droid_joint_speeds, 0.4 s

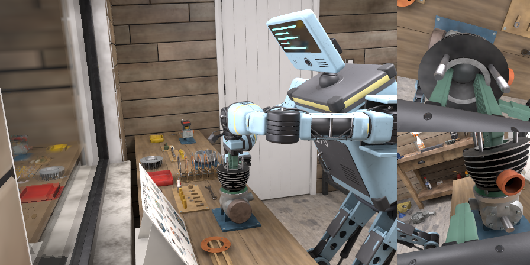R joints 50 71 -51 113 153 -48 78, 384 -193 157, 3 98 -18, 100 -3 0, 0. L joints 122 0 -93 84 95 -86 -97, 464 -83 212, 1 -3 -100, -1 -100 3, 34. Torso joints 405. Base. Camera 840 1206 672, -18 -96 -23, -98 20 -6

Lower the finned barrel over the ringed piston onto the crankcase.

[0.00, 0.00, 0.00, 0.00, 0.00, 0.00, 0.00, 1.00, 0.01, 0.01, 0.01, 0.02, -0.01, 0.01, 0.01, 0.46, 0.000, 0.000, 0.000, 0.000]
